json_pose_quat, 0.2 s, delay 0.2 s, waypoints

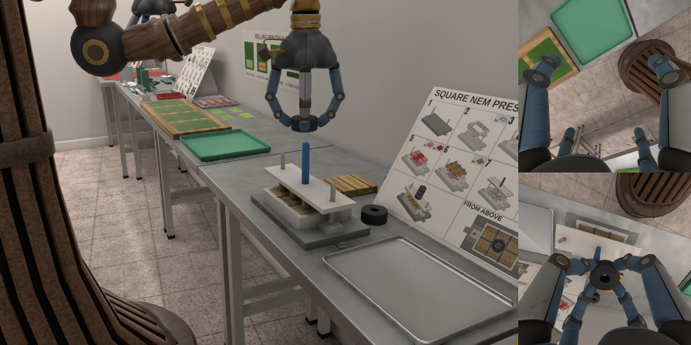R 415 -408 217, 1 1 -100, 70 71 1, 48, tips 0 -34 178, 34 0 178, 0 34 178, -34 0 178. L 424 251 325, 0 0 -100, 0 -100 0, 195, tips 0 110 179, 110 0 179, 0 -110 179, -110 0 179. Base. Camera -236 -1057 424, 59 73 -34, 77 -63 -2
{"right": {"position": [0.415, -0.408, 0.217], "rotation": [0.003, 0.379, 0.925, 0.005], "gripper": 0.048, "thumb": [0.000, -0.034, 0.178], "index": [0.034, 0.000, 0.178], "middle": [0.000, 0.034, 0.178], "ring": [-0.034, 0.000, 0.178]}, "left": {"position": [0.424, 0.251, 0.325], "rotation": [0.000, 1.000, 0.000, -0.001], "gripper": 0.195, "thumb": [0.000, 0.110, 0.179], "index": [0.110, 0.000, 0.179], "middle": [0.000, -0.110, 0.179], "ring": [-0.110, 0.000, 0.179]}, "base": [0.000, 0.000, 0.000]}

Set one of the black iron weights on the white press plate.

{"right": {"position": [0.401, -0.427, 0.205], "rotation": [0.001, 0.387, 0.922, 0.001], "gripper": 0.034, "thumb": [0.000, -0.021, 0.172], "index": [0.015, 0.000, 0.169], "middle": [0.000, 0.015, 0.169], "ring": [-0.015, 0.000, 0.169]}, "left": {"position": [0.425, 0.251, 0.325], "rotation": [0.000, 1.000, 0.000, 0.000]}, "base": [0.001, 0.001, 0.000]}
